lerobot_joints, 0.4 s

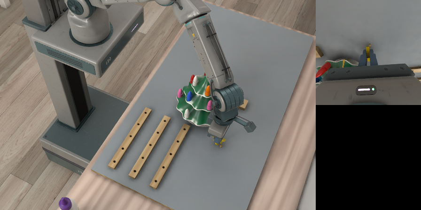R joints 1 57 -28 75 29 55 -33, 660 -179 46, 0 0 -100, -4 -100 0, 8. Torso joints 574. Base. Camera 786 -860 1155, -27 52 -81, 89 46 0
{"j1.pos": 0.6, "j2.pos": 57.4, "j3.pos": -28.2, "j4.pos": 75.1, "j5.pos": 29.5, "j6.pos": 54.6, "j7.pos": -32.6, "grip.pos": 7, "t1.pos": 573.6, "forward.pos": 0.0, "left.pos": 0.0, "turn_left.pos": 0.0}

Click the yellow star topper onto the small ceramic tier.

{"j1.pos": 0.3, "j2.pos": 55.9, "j3.pos": -28.5, "j4.pos": 75.3, "j5.pos": 28.8, "j6.pos": 55.7, "j7.pos": -32.1, "grip.pos": 0, "t1.pos": 573.7, "forward.pos": 0.0, "left.pos": 0.0, "turn_left.pos": 0.0}
